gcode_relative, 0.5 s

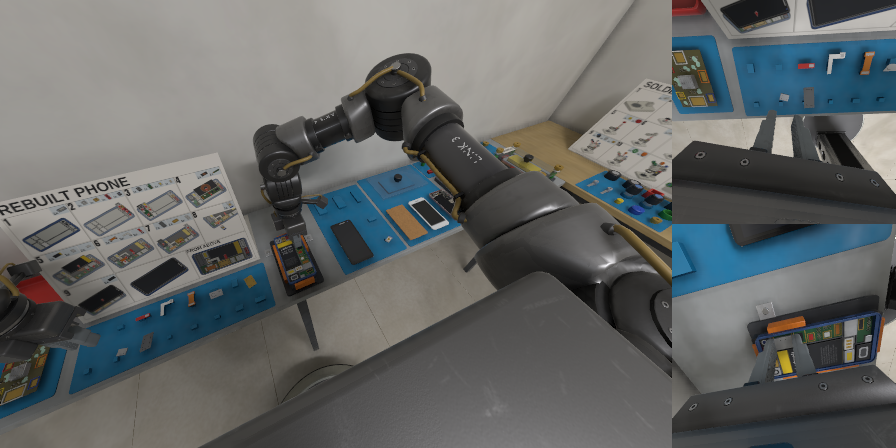R 517 -77 40, 0 0 -100, -100 -3 0, 23. L 401 362 105, 0 0 -100, -24 -97 0, 22. Base. Camera 121 -31 563, 59 -26 -77, -40 -92 0

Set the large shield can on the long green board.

T1 G91 G1 X0.4 Y0.2 Z-0.1 A-0.2 B-0.5 C0.0 S28.4
